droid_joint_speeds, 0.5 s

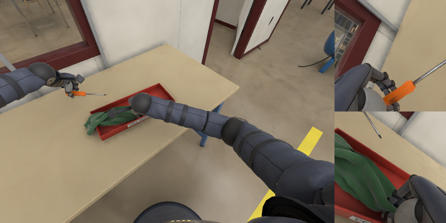R joints 50 10 -69 89 18 -75 55, 564 62 26, 5 2 -100, 97 25 5, 0, tips 15 35 125, 21 51 126, 3 49 126, -12 47 121, -28 88 110. L joints 83 48 -96 77 55 -50 38, 686 343 90, 3 19 -98, -100 5 -2, 14, tips 15 -30 124, 24 -59 125, 6 -60 124, -10 -43 56, -22 -42 51. Torso joints 681. Base. Camera 125 -12 586, 61 -10 -79, -16 -99 0

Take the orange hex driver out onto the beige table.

[0.00, 0.00, 0.00, 0.00, 0.00, 0.00, 0.00, 1.00, 0.000, 0.000, 0.000, 0.000, 0.000, 0.000, 0.000, 0.000, 0.000, 0.000, 0.000, 0.000, 0.000, 0.000, 0.000, -0.06, -0.06, 0.05, 0.03, -0.26, -0.43, 0.73, 1.00, 0.000, 0.000, 0.000, 0.000, 0.000, 0.000, 0.000, 0.000, 0.000, 0.000, 0.000, 0.000, 0.000, 0.000, 0.000, 0.000, 0.000, 0.000, 0.000]
